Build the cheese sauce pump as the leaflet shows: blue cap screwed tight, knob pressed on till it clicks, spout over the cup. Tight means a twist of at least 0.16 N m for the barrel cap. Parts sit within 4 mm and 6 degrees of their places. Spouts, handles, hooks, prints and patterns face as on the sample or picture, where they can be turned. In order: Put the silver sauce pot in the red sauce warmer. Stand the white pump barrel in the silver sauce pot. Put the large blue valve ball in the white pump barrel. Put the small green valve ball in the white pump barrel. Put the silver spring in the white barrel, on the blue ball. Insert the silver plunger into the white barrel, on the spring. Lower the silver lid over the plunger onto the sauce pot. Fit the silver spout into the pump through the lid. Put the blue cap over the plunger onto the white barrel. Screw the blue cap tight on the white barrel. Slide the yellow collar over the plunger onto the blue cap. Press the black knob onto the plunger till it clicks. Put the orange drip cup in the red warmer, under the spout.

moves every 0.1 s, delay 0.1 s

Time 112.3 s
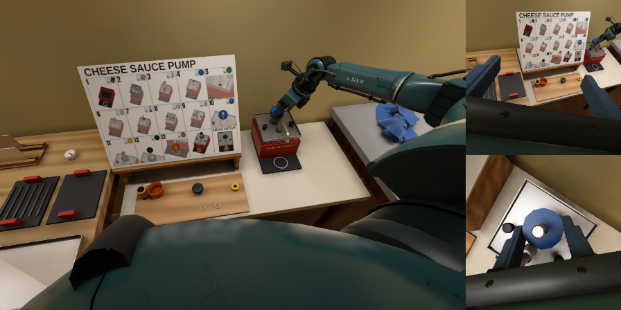C552 R540626396465590525559501581050e598558321 L405532264520540589597506476110e383582199 E475552

R499500500498496497500
R499501499497493494500
R500501499496488490500
R500501499495484487500
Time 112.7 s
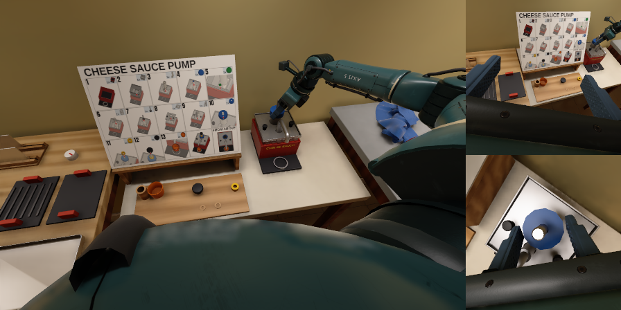C552 R539627396467592521555501583058e596558322 L405532264520540589597506476110e383582199 E475552

R500501500494482485500
R500502499494481485500
R500502500494481485500
R501502499495483486500
